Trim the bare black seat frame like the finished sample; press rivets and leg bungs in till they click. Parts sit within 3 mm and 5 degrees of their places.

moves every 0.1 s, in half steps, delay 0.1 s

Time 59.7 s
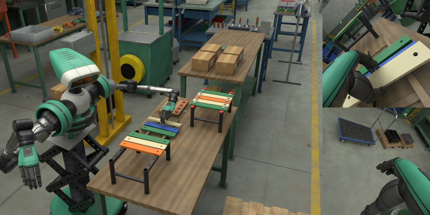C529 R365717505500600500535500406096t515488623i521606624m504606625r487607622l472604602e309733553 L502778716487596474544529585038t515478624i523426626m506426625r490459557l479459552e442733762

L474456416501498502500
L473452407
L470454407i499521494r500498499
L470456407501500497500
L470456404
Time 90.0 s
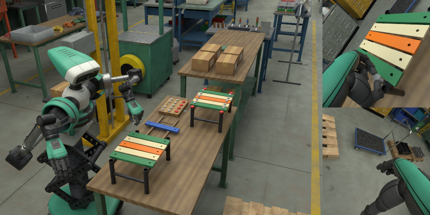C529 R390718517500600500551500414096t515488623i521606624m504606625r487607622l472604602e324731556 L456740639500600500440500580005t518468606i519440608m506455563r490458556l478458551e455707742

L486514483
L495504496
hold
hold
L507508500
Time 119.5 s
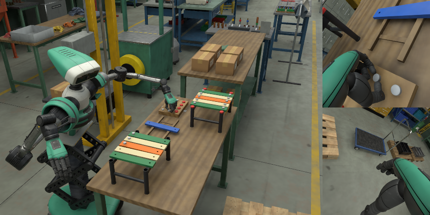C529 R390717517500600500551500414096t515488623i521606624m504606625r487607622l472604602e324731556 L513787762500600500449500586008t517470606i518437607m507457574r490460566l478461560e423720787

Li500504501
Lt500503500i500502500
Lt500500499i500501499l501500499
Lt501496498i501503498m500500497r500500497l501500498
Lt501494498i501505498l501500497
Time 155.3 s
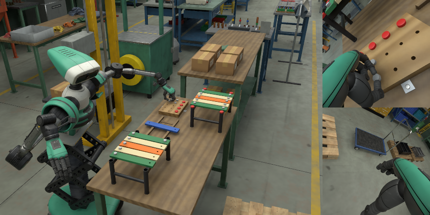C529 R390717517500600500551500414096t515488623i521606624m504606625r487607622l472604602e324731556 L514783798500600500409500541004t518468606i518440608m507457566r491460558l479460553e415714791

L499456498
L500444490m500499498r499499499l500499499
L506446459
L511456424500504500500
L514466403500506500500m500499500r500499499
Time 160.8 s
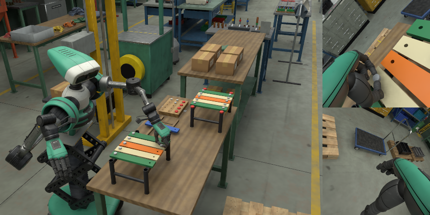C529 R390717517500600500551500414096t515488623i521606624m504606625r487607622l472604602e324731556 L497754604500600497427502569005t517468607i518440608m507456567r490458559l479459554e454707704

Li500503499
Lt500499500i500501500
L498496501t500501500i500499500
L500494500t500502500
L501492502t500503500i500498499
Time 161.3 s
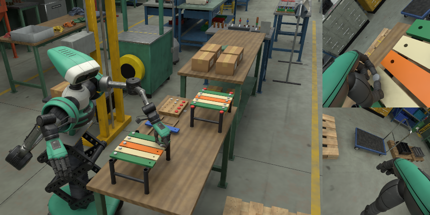C529 R390717517500600500551500414096t515488623i521606624m504606625r487607622l472604602e324731556 L497753604501600497427502569007t517469607i518439608m507456567r490458559l479459554e454707704

L501474509t500503500i500498499
L502456520500498500500t500504500i500494500m500500501r500500501l500500501e504474519
L506458554500496500500i499495500m500501504r500501503l500501502e511474551
L512470589500492500500m500501505r500501505l500501504e513482583
L518480607501492502500m500500505r500501505e509488598
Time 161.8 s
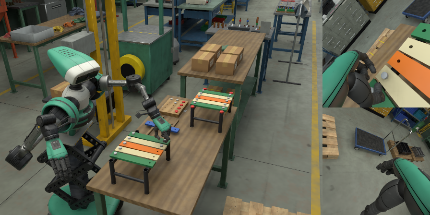C529 R390718517500600500551500414096t515488623i521606624m504606625r487607622l472604602e324731556 L498745612501600497426503567014t517474607i518433607m507457569r490459561l478460555e456702715

L516488611501492502500r500501503l501501503
L514498609501492502500m500500502r500500502l500500501
L516500608501490502500l500500501
L517504610503490501500l500500501e485502591
L516510608503492501500e480502587
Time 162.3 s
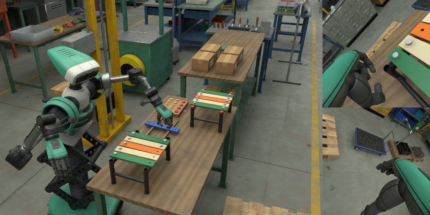C529 R390717517500600500551500414096t515488623i521606624m504606625r487607622l472604602e323731556 L503743642501600497420502560015t517474607i517432607m507457574r490460566l478461559e455703741

L515514606501492502500e474510586
L515518606501492502500e471512578
L517520605501492502500e466512577
L515524604501492502500e462514572
L515526604501492502500e459514567
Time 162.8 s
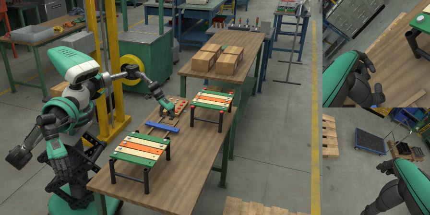C529 R390717517500600500551500414096t515488623i521606624m504606625r487607622l472604602e324731556 L507748671501600498416502554015t517474607i517432607m507457574r490460566l478461560e447706763

L515526604500490500500
L514528605500490500500
L517526605503492501500
L517524602503492501500
L515526604501492502500
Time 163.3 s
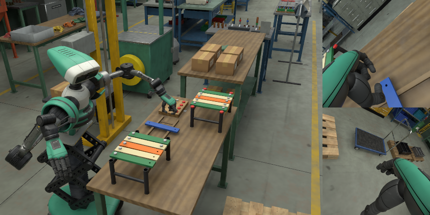C529 R390717517500600500551500414096t515488623i521606624m504606625r487607622l472604602e323731556 L512755700501600499412501547015t517474607i517432607m507457574r490460566l478461560e434710778

L515526604500492500500
L515526604500490500500
L515526604500490500500
L515526604500492500500
L517526605503492501500
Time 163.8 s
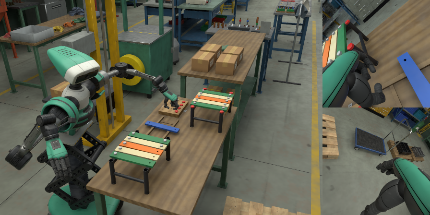C529 R390717517500600500551500414096t515488623i521606624m504606625r487607622l472604602e323731556 L516763728500600499408501539015t517474607i517432607m507457574r490460566l479461560e423712787

L517526605503492501500
L515524604500490500500
L515526604500490500500
L515526604500492500500
L515526604500492500500
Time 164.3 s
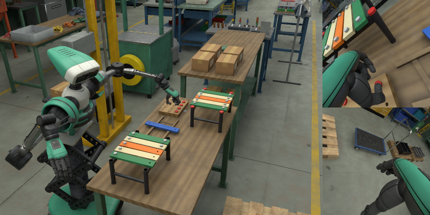C529 R390717517500600500551500414096t515488623i521606624m504606625r487607622l472604602e323731556 L520770756500600499405500532015t517474607i517432607m507457574r490460566l479461560e417713790

L517526605502490499500
L515526604502490499500e509498499
L516528601502490499500
L515530596502490499500
L511536573
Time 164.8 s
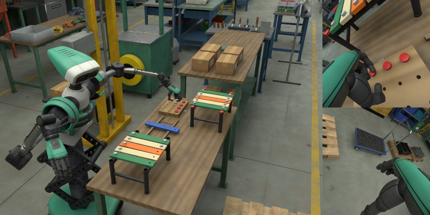C529 R390717517500600500551500414096t515488623i521606624m504606625r487607622l472604602e324731556 L524777785500600500403500523015t517474607i517432607m507457574r490460566l479461560e420714789

L507532546
L503520522
hold
hold
hold
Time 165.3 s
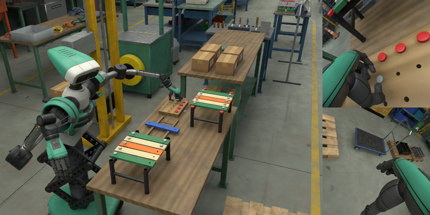C529 R390717517500600500551500414096t515488623i521606624m504606625r487607622l472604602e324731556 L526783793500600500402500522015t517474607i517432607m507457574r490460566l479461560e422716787

L500508500
L500518500
L501520497
L499516498t500497500i500502500
L500510500t501495500i501505501
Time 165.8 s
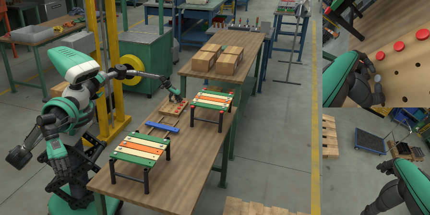C529 R390717517500600500551500414096t515488623i521606624m504606625r487607622l472604602e324731556 L526787793500600500402500522015t517474607i517432607m507457574r490460566l479461560e423717787

hold
L500502500i500505500
Lt500498500i500505500
Lt499503500i500505500
Li501505500
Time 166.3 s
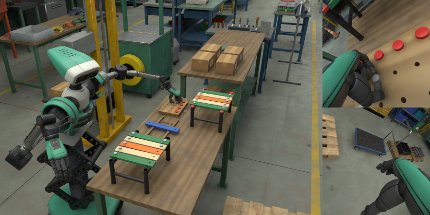C529 R390717517500600500551500414096t515488623i521606624m504606625r487607622l472604602e324731556 L526787793500600500402500522006t518469607i518439608m507457574r490460566l479461560e423717787

Lt500499499i500501499
Lt501494498i500501499m500500498r500500498l500500498
Lt501493497i501504497m500500497r500500497l501500497
Lm500500497
Lt500495498i501507497m500500497r500500497l501499497
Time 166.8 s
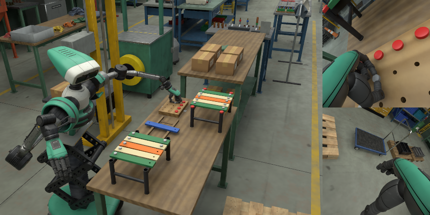C529 R390717517500600500551500414096t515488623i521606624m504606625r487607622l472604602e324731556 L526787793500600500402500522005t518469606i518440607m507457571r490460564l479461557e423717787

L500496500m500500497r500500497
L500488500m500500497l500500498
L500480500m500500497r500500497l500500498
L500476500
L500472500m500500497r500499497l500499498
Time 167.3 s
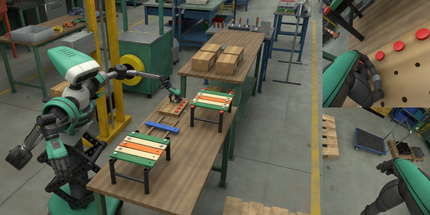C529 R390717517500600500551500414096t515488623i521606624m504606625r487607622l472604602e324731556 L526785793500600500402500522005t518468607i518440608m507457567r491460560l479460554e422716787

L500466500
L501454497
L498444489m500499498r499499498l500499498
L492446457501502502500
L486456420500506500500
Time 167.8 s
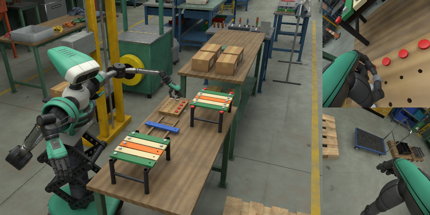C529 R390717517500600500551500414096t515488623i521606624m504606625r487607622l472604602e324731556 L525773791500600500402500522005t518468607i518440608m507456564r490458557l478459551e419713789

L484466399500508500500
L482472396498508501500
L482474393498508501500
L482476393498510501500
L482476393500510500500
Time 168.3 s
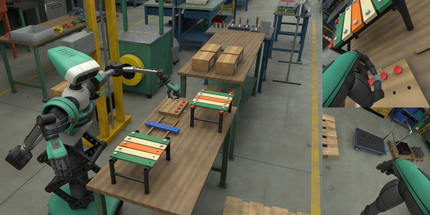C529 R390717517500600500551500414096t515488623i521606624m504606625r487607622l472604602e324731556 L521765764500600500404500529005t518468607i518440608m507456563r490458556l478459551e416712791

L483476395500508500500
L481476394498508501500e520490491
L481476394498508501500
L482474396500508500500
L482478396500510500500
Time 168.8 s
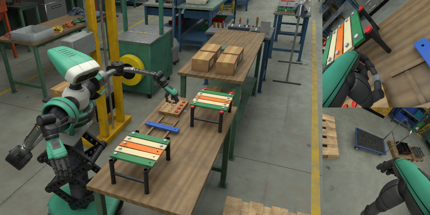C529 R390717517500600500551500414096t515488623i521606624m504606625r487607622l472604602e324731556 L516758735500600500407500536005t518468607i518440608m507456563r490458556l478459551e422710788

L483476395498510501500
L483476395498508501500
L482474393500508500500t498496498m500499500r500498500e547484463
L481476394500508500500
L482476396500508500500
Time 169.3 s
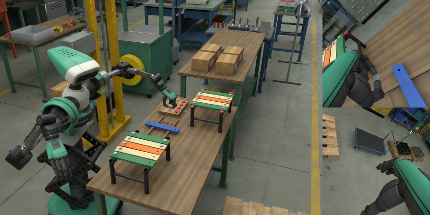C529 R390717517500600500551500414096t515488623i521606624m504606625r487607622l472604602e324731556 L511751706500600500410500544005t517468607i518440608m507455563r490457556l478459551e434707779

L482476396500508500500
L483474395500508500500
L483474395500508500500e546482439
L482476396500510500500e542478434
L481476394500510500500
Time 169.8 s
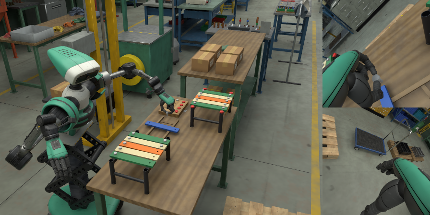C529 R390717517500600500551500414096t515488623i521606624m504606625r487607622l472604602e324731556 L506745677500600501414500550006t516468607i518440608m507455563r490457556l478459551e446704763

L482476396497508499500
L482478396497508499500
L483480395500508500500
L482480393500508500500e524480408
L481484392499508498500e516482411
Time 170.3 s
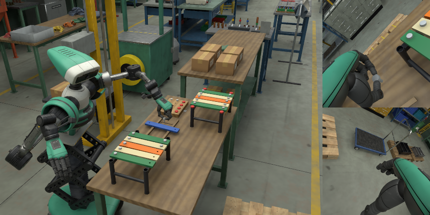C529 R390717517500600500551500414096t515488623i521606624m504606625r487607622l472604602e324731556 L502739648499600500418499557006t516468607i518440608m507455563r490457556l478459551e455700740

L482490393499508498500e511488407
L482496393499508498500e505492405
L481500394499508498500
L481502394499508498500
L482510393500508500500
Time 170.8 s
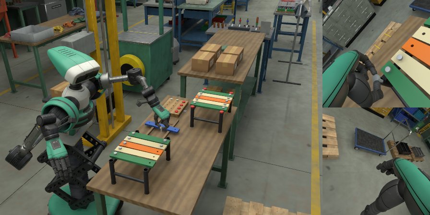C529 R390717517500600500551500414096t515488623i521606624m504606625r487607622l472604602e323731556 L496737619500600500423500563006t516468607i518440608m507455563r490457556l478459551e455698714

L482514393498508501500
L484520399497508499500
L489526425499506498500e471510426
L493528454
L498516480
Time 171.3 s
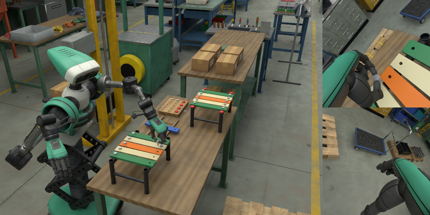C529 R390718517500600500551500414096t515488623i521606624m504606625r487607622l472604602e324731556 L492743594499600501427499568006t516468607i518440608m507455563r490457556l478459551e448702691

hold
L500500500499502498500
hold
hold
L500506500496500501500
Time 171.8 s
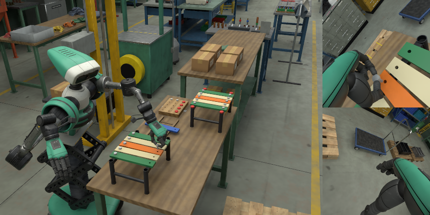C529 R390717517500600500551500414096t515488623i521606624m504606625r487607622l472604602e324731556 L492744592500600500428500569006t516468607i518440608m507455563r490457556l478459551e448702690

L500516500491500501500
L500520500
L500520500
L498520501t501496498
L498522501
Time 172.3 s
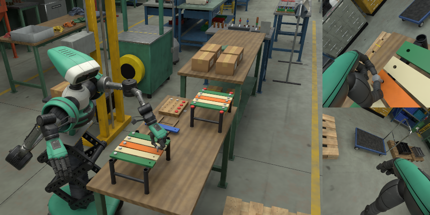C529 R390717517500600500551500414096t515488623i521606624m504606625r487607622l472604602e324731556 L492749592500600496428502569006t516468607i518440608m507455563r490457556l478459551e449705692

L500520500
L500516500
L500508500
hold
hold
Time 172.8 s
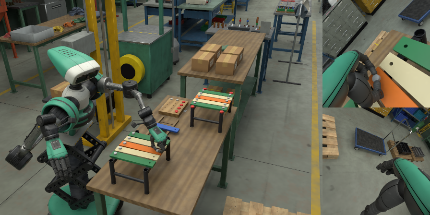C529 R390717517500600500551500414096t515488623i521606624m504606625r487607622l472604602e324731556 L492753592500600496428502569006t517468607i518440608m507455563r490457556l478459551e450707692

hold
Lt500498499i501504498
L500498500t499500500i500501500
L500496500t500501500i500499500
L501492502t500502500i500498500
L503474508498498501500t501503500i500497500
L509456523t500503500
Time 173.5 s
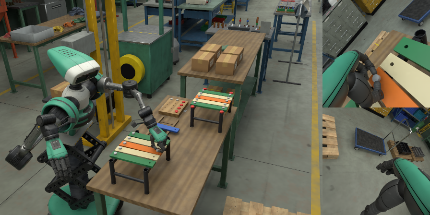C529 R390717517500600500551500414096t515488623i521606624m504606625r487607622l472604602e324731556 L492751592499600496427502568009t517470607i518438608m507455563r490457556l478459551e450706693

L520458557500494500500t500505500i499494500m500501504r500502503l500500502e520476554
L532472589502490499500t500503499i499495499m500500506r500501503l500501503e527476581
L537482603500490500500m500500506r500502506l501502506
L537488606501490502500m500500506r500501503l500501503
L535494607501488502500m499501505
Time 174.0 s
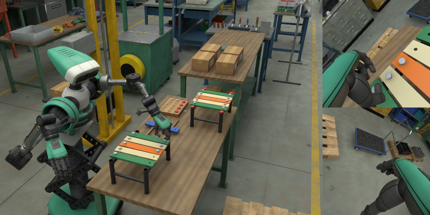C529 R390717517500600500551500414096t515488623i521606624m504606625r487607622l472604602e324731556 L500743615500600496422503562016t517474606i517432608m507455570r490459561l478460556e456702713

L534496605501488502500r500500502l500500502e506496590
L532500607503488501500m500501502r500500503e500496588
L532500607503490501500r500500502e495500584
L530500608501490502500r500500502l501500502e491502582
L529500609501488502500i500501500
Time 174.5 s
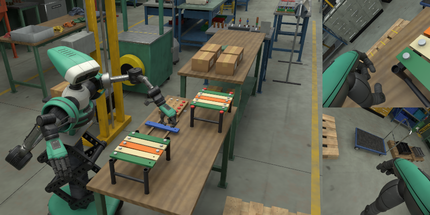C529 R390717517500600500551500414096t515488623i521606624m504606625r487607622l472604602e324731556 L509743644500600496416502554015t517474606i517432608m506457574r490459564l478460558e456702738

L528498607503488501500
L526498608503490501500r500501501
L522504609500490500500e472506575
L520508610500490500500r500501501e466504574
L519512608501488502500e467506564
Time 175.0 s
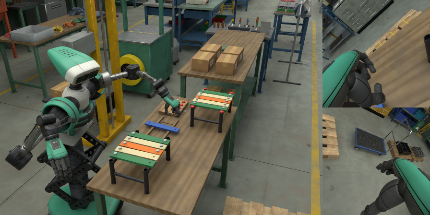C529 R390717517500600500551500414096t515488623i521606624m504606625r487607622l472604602e324731556 L516744674501600497411502545014t517474606i517433608m506457574r490460566l479460559e449704759

L516516608503488501500e464512561
L510524607503490501500e458514563
L510526607500490500500e456514559
L509528605500488500500e456512552
L508530606501488502500
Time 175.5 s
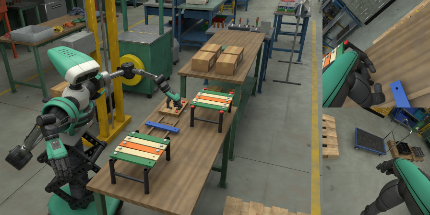C529 R390717517500600500551500414096t515488623i521606624m504606625r487607622l472604602e324731556 L519750703501600498406502535014t517474606i517433608m506457574r490460566l479460559e438707775

L508528606501490502500
L509532608501490502500
L510528607502488499500
L510528607502488499500
L508528606500490500500
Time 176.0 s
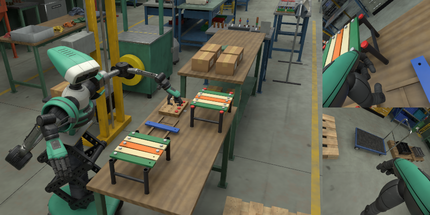C529 R390717517500600500551500414096t515488623i521606624m504606625r487607622l472604602e323731556 L522758733501600499403501525014t517474606i517433608m506457574r490460566l479460559e426710785

L506528608500490500500
L503530607501488502500
L502530605501488502500
L498528606502488499500
L494528608502488499500l500501501
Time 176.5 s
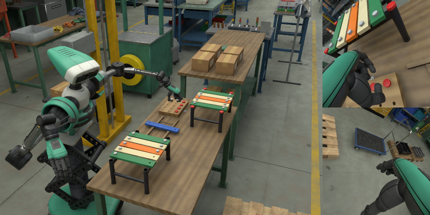C529 R390717517500600500551500414096t515488623i521606624m504606625r487607622l472604602e323731556 L522766762500600499401500515014t517474606i517433608m506457574r490460566l479460559e417712790

L493528607500490500500
L493530607500490500500
L492530608503488501500
L490528606503488501500
L492530605500488500500
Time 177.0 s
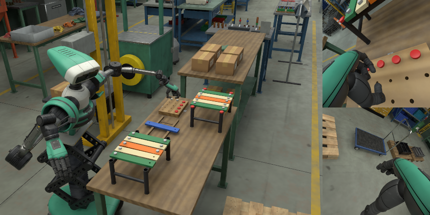C529 R390717517500600500551500414096t515488623i521606624m504606625r487607622l472604602e323731556 L520774791500600500400500504014t517474606i517433608m506457574r490460566l479461560e413713792

L493534599500488500500
L493536575502492499500
L496534547502496499500
L499520523
hold
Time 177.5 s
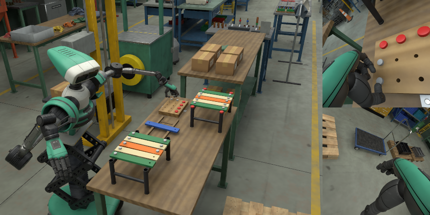C529 R390717517500600500551500414096t515488623i521606624m504606625r487607622l472604602e323731556 L519783809500600500400500498014t517474606i517433608m506457574r490460566l479461560e415715791

hold
hold
L497510499
L496518501
L497520499
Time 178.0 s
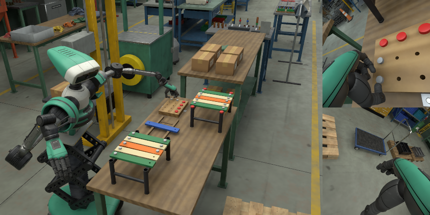C529 R390717517500600500551500414096t515488623i521606624m504606625r487607622l472604602e323731556 L518785809500600500400500498014t517474606i517433608m506457574r490460566l479461560e415715791

L500518500t500498500i500503500
L500512500t501495500i501505500
L500506500
L499502498i500505500
Lt500498500i500504500
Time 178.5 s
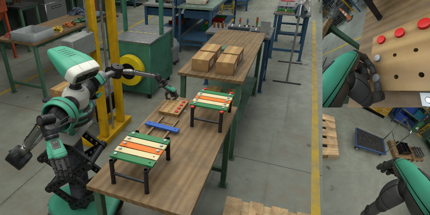C529 R390717517500600500551500414096t515488623i521606624m504606625r487607622l472604602e323731556 L518787809500600500400500498008t518470606i518437608m507457574r490460566l479461560e416716791

Lt500498500i501505500
Lt500501500i500500501
Lt500500499i500502499r500500499l500499499
Lt500497498i500504498m500500497r500500497l501500497
Lt501495498i501505498
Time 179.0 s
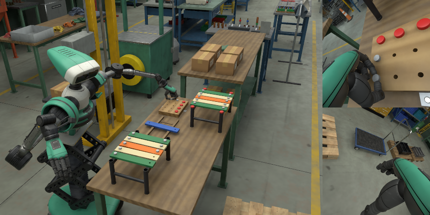C529 R390717517500600500551500414096t515488623i521606624m504606625r487607622l472604602e323731556 L518787809500600500400500498006t518469606i518440607m507457573r490460565l479461559e416716791

Lm500500497r500500497l501500497
L500500500t500495498i501506498m500500497r500500497l501500497
L500494500m500500497r500500497
L500488500i501507497m500500497r500500497l500500498
L500480500m500500497r500500497l500500498
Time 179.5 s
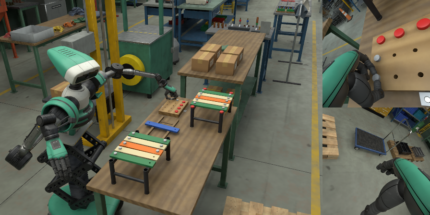C529 R390717517500600500551500414096t515488623i521606624m504606625r487607622l472604602e323731556 L518786809500600500400500498005t518468606i518439608m507457568r490460560l479461555e415715791

L500476500
L500472500m500500497r500499498l500499498
L500468500
L500454500
L500444490m500499498r499499499l500499499
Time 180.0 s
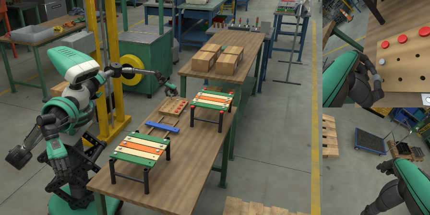C529 R390717517500600500551500414096t515488623i521606624m504606625r487607622l472604602e323731556 L518778809500600500400500498005t518468606i518439608m507457564r491460558l479460552e414714792

L497446453500506500500
L497458417501510502500
L497468397500512500500r500499499l500499499
L496476391500514500500
L496478391498514501500
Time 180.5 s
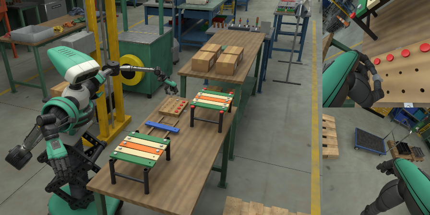C529 R390717517500600500551500414096t515488623i521606624m504606625r487607622l472604602e323731556 L517767787500600501400500507005t518468606i518439608m507456563r490458556l478458551e410711794

L496478391498514501500m500499500r500498499
L496478391498514501500
L496480391500512500500
L496478391500512500500
L493478391498514501500
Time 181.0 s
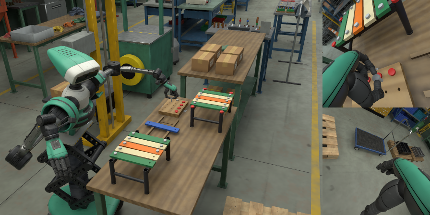C529 R390717517500600500551500414096t515488623i521606624m504606625r487607622l472604602e323731556 L516761758500600501402500519006t518468606i518439608m507455563r490457556l478458551e413712792

L491478392498514501500
L491478392500514500500e535496483
L490478393500512500500
L490476393498512501500
L488480391498514501500
